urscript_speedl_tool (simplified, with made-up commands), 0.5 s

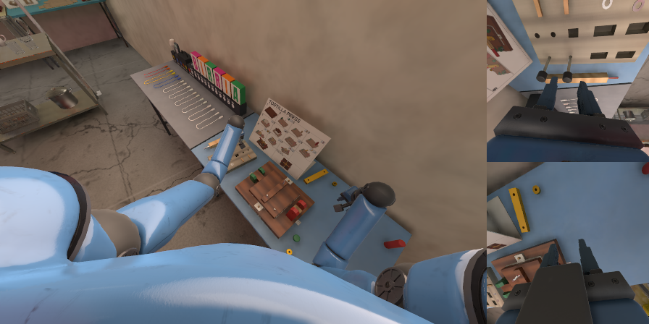R 432 675 219, 14 97 19, 50 9 -86, 42. L -57 725 628, -11 91 40, -96 0 -27, 40. Base. Camera 870, 0 84 54, 100 0 0

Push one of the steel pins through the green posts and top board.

right: speedl(in_tool([0.000, 0.000, 0.000, 0.00, 0.00, 0.00]), a=5)
right: rq_move(142)
left: speedl(in_tool([-0.008, 0.000, 0.026, -0.02, 0.07, -0.01]), a=5)
left: rq_move(147)
set_base([0.000, 0.000, 0.000])
